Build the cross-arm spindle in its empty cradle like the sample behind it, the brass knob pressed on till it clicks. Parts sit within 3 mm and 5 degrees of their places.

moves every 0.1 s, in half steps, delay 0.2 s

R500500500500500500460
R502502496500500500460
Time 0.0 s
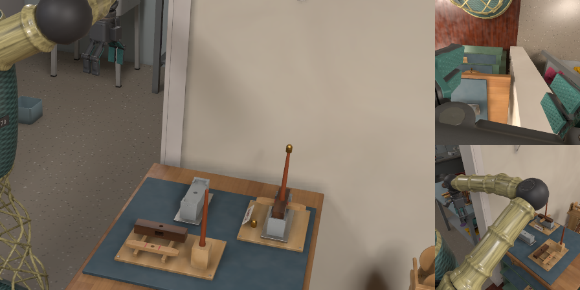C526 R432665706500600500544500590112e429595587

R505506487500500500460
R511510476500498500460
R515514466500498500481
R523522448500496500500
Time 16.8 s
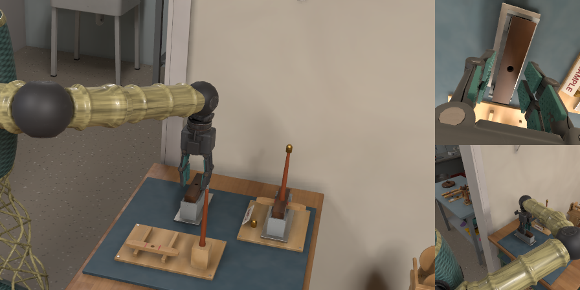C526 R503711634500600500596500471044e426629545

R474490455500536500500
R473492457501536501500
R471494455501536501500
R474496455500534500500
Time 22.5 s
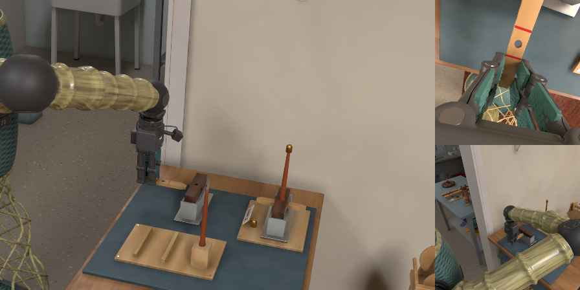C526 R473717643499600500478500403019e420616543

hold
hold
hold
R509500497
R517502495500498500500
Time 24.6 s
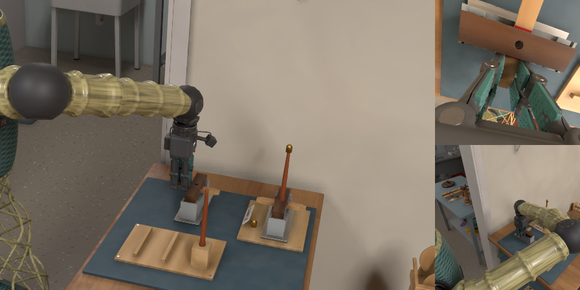C526 R495717638500600500479500402019e425622547

R499500501500500500516
hold
hold
hold
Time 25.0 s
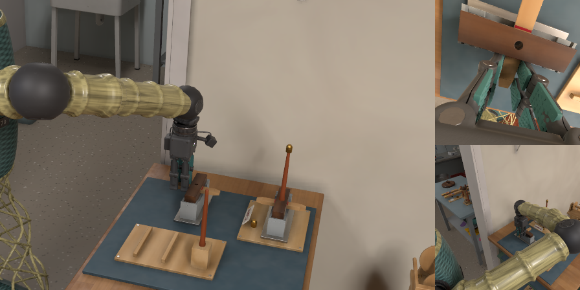C526 R495717638500600500479500402031e425622547

R500488497
R499464493
R501442475
R506430448500502500500
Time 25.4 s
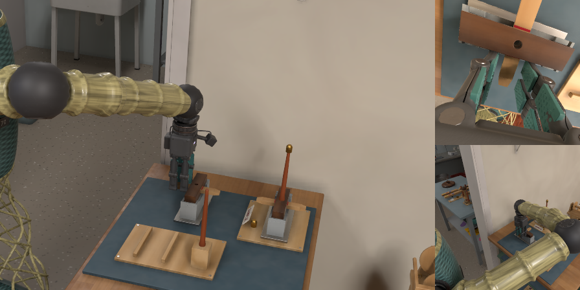C526 R495715638500600500478500402035e425621547

R512424428e459476456
R515424420e457480455
R516430418e459480459
R516432416
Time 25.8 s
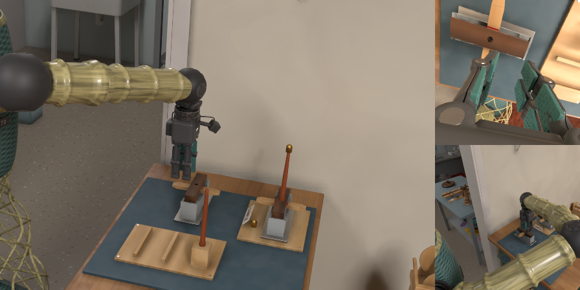C526 R496699626500600500478500403035e418615541

R517434410499502501500
R517440407
R518448406
R520456401
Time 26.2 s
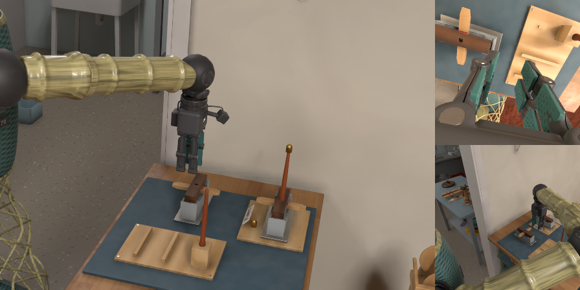C526 R500685607500600500477500403035e409611532

R520462399500502500500
R518468397
R517482410
R513502432
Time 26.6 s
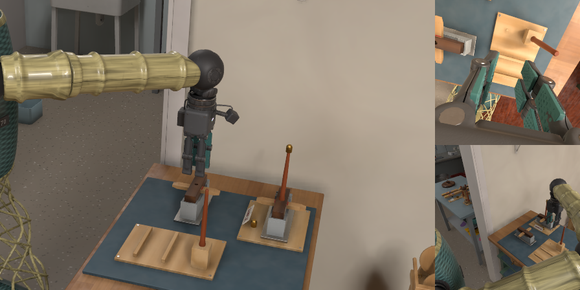C526 R504675585500600501476501403035e401609525

R508514462e495516489
R505508485e500512494
R500500497499502499500
hold
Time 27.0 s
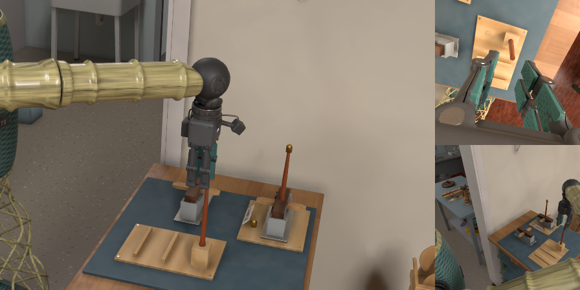C526 R507675572499600501476501403035e398612521

hold
hold
R503514500
R503528500
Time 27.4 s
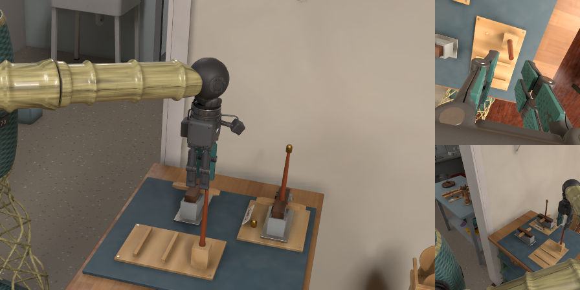C526 R506675572500600500475500403035e398612521

R503538500
R501542499
R500538500
R500532500
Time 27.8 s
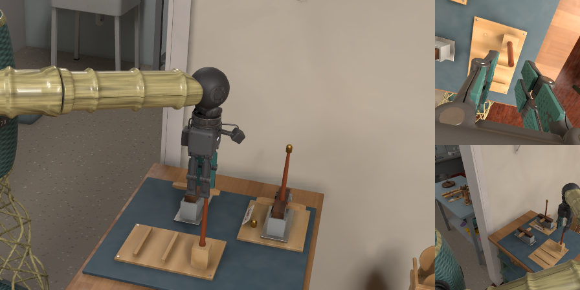C526 R507681571500600500475500403035e398614520

R500520500
R500510500
R499504501
R499502501500500500465
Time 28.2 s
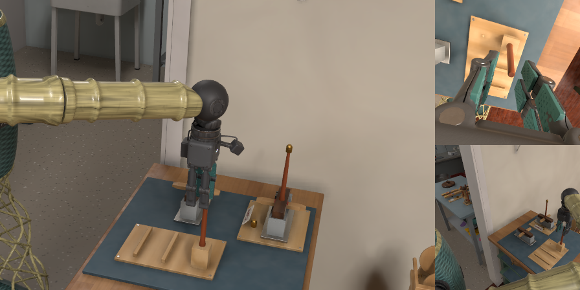C526 R507687571500600500475500403035e399617520

R500500500
hold
hold
hold
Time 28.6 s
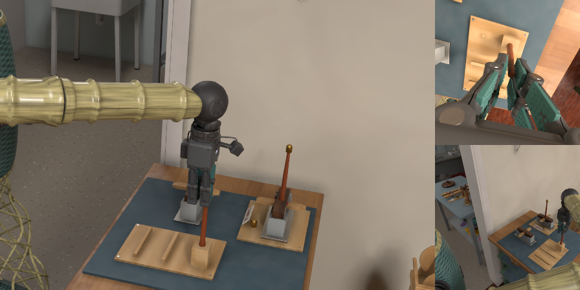C526 R507688571500600500475500403008e399617520

hold
R500482500
R500460500
R499444501
R498438504
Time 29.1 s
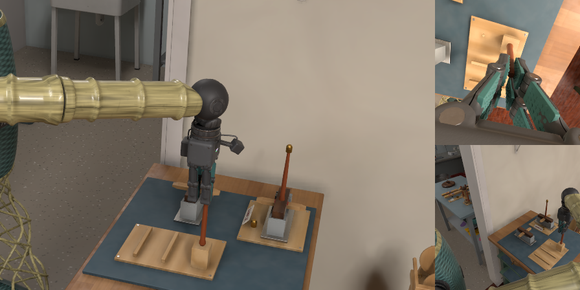C526 R507685571500600501475501403008e399617520

R498438513
R496446528
R490466559
R484486587e518484525
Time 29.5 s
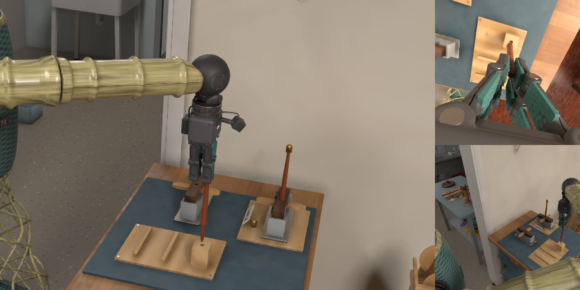C526 R507672573500600501475501403008e398611521

R483494599e522486529
R482496600500502500500e525484532
R482496600
R482496600
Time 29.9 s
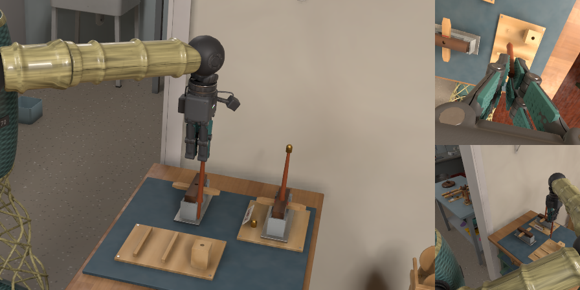C526 R503669592500600500475500403008e401606527

R482496600501502501500
R483496599
R483496593
R485496586
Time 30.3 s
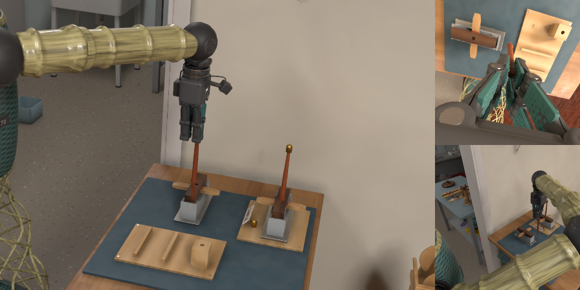C526 R499668614500600500473500404008e407602536

R487496565
R492498544
R497500520503502500500
hold
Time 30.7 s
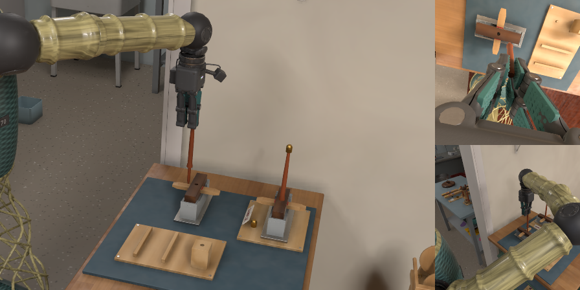C526 R496667630500600500473500404008e412598545

hold
hold
hold
R511502512
R522504520
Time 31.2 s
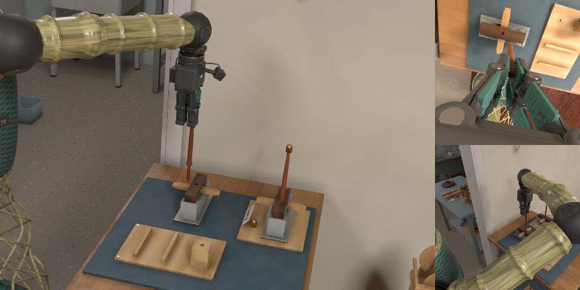C526 R496667632500600501472501404008e412598546

R528508523
R524512519e519514517
R512514510
R506516503
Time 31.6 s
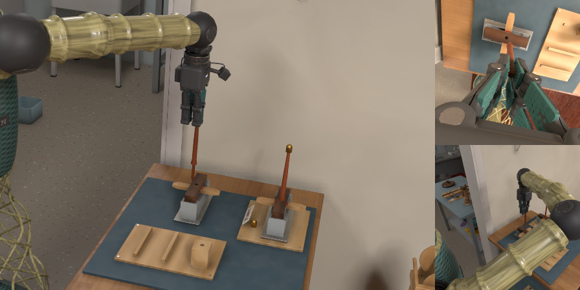C526 R500668635499600501473501404008e416599550

R501518501
R501522501
R500528500
R500534500
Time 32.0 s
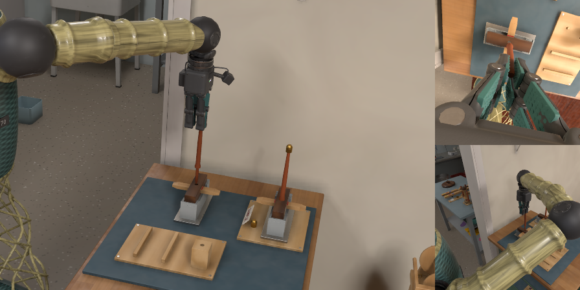C526 R502672637500600501472501404008e418602551

R500538500
R500536500
R500530500
R500522500
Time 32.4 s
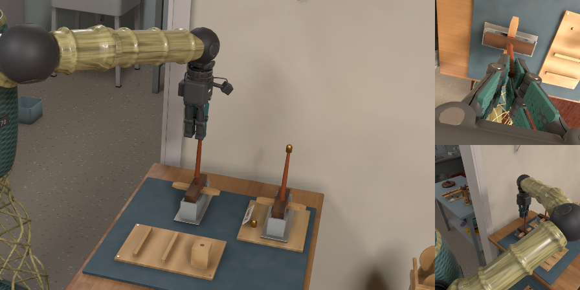C526 R502679637500600501473501404008e419605550

R499512501
hold
hold
hold
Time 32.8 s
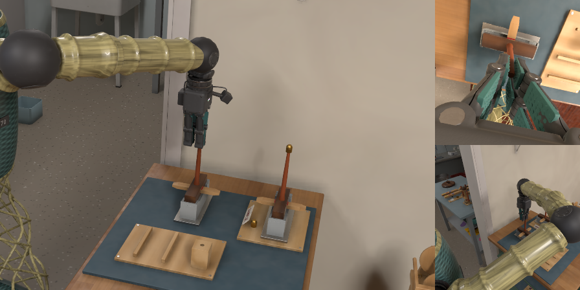C526 R502684637500600501472501404008e420607550

R500500500500500500528
hold
hold
hold
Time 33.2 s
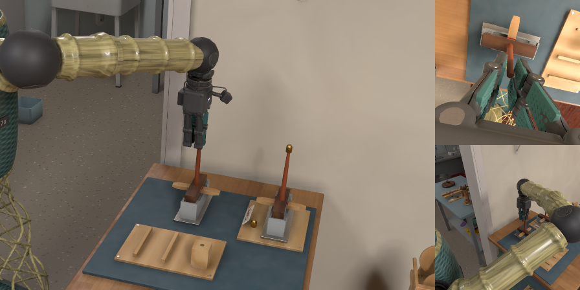C526 R502684637500600501473501404024e420607550

R500490500
R500470500
R502448496
R507430487501500501500
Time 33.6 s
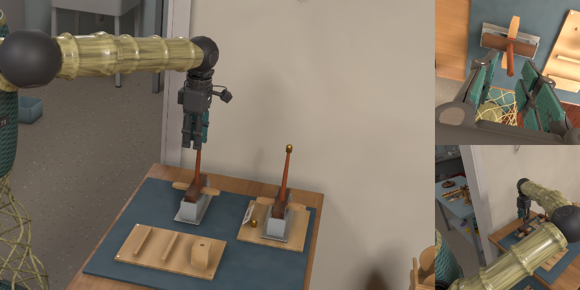C526 R502682637500600501473501404036e420606550

R521442467506500506484
R538478439510502510500
R553516422512504513500
R557538424514504515500
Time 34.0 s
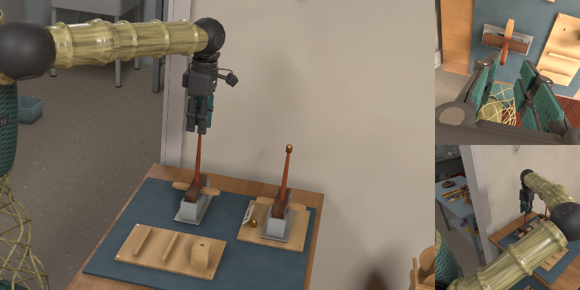C526 R505670632497600504472503404022e418602550

R560550438512504513500e528570492
R561560454511502512500
R563572468510502510500
R563580479508502509500
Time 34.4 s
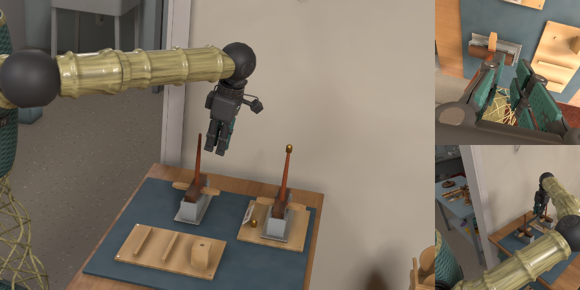C526 R518678616487598514469509405020e421615546

R561582489508502509500
R561584495507502507500
R560584496507502507500
R557584499507502507500
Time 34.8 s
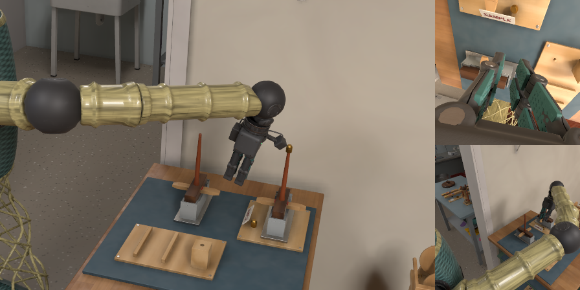C526 R531695612479595521467514407020e431631553

R547578503506502506500
R530564508
R514540509500502500500
R504518504
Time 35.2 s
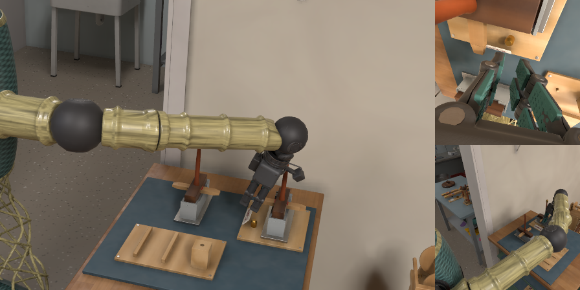C526 R542712612474593527465517408020e440647566

hold
hold
hold
hold
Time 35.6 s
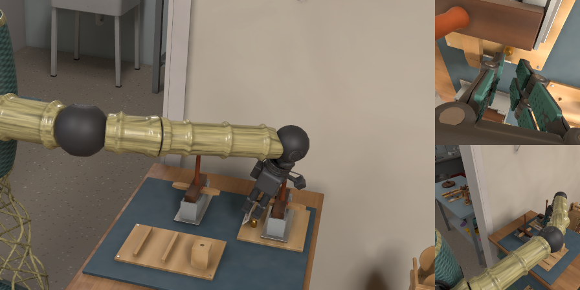C526 R543716612475593527464517408020e442650569

R500508506
R498518507
R497524508
R497522508
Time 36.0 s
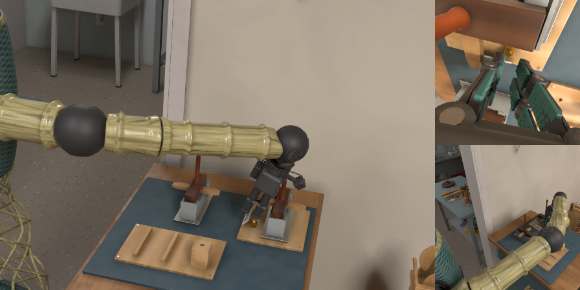C526 R543717613475593527464517408020e442651569

R497522508
R497522508
R497522508
R496518507501500499500
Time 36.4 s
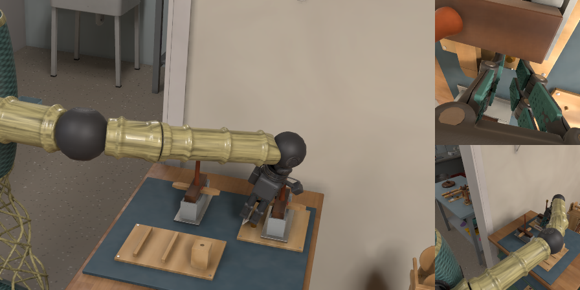C526 R543722615475593527464516408020e442653569

R496510504
R496504501
R499502501
hold
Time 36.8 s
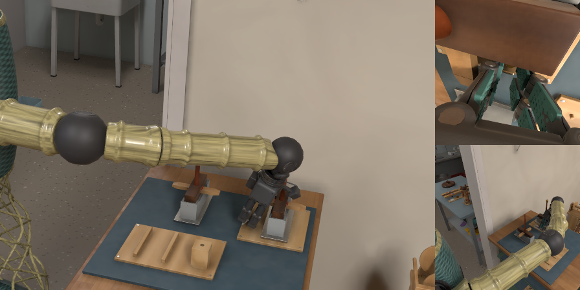C526 R542726616475593527464517408020e441655568

R500500500500500500480
hold
hold
hold
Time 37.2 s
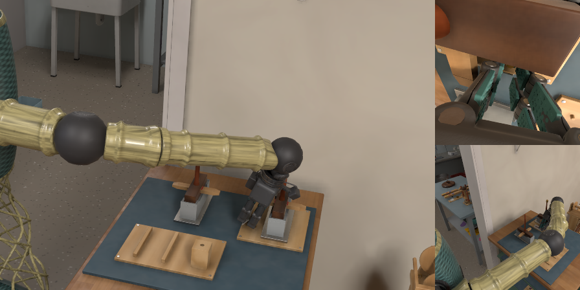C526 R542726616475593527464517408016e441655568

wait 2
R502492493
R503482489
R503474489
R502474490
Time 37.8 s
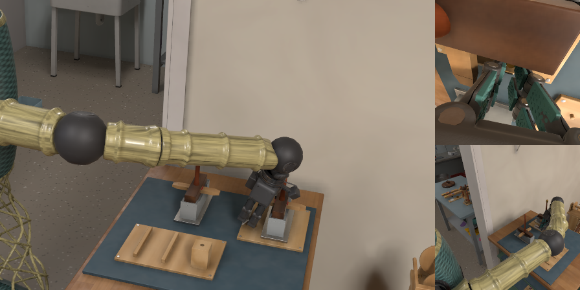C526 R542725616475593527464517408015e441655568

R500466489
R497458489
R486446491
R472436496
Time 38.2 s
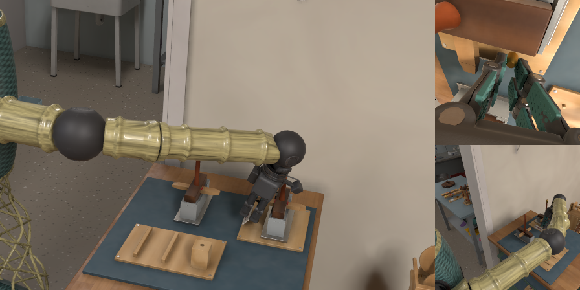C526 R542719613475593527464517408015e441651567

R456424500
R446416501
R442410503
R439410508
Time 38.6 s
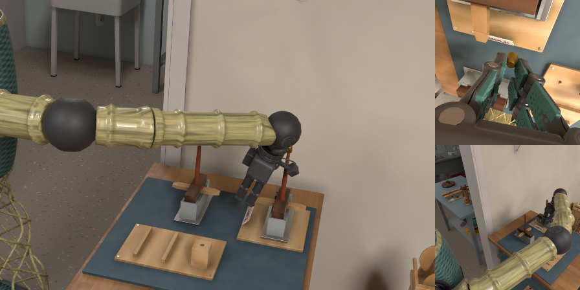C526 R536706612476593527464517408015e437642559

R437414518
R437420529
R437426544
R436434555
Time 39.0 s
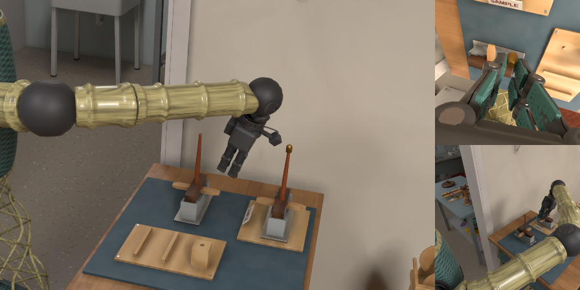C526 R523687614476593527464517408015e428629548

R439444566
R444452572
R456466564
R466476551
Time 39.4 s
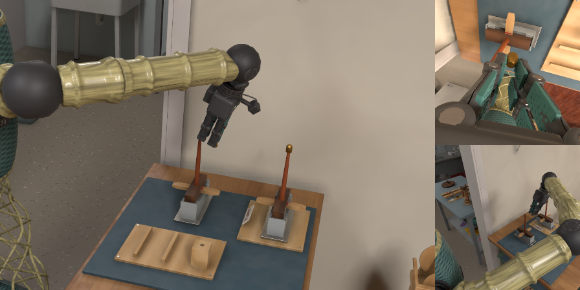C526 R510672625476593527464517408015e422619545

R482490528
hold
hold
hold
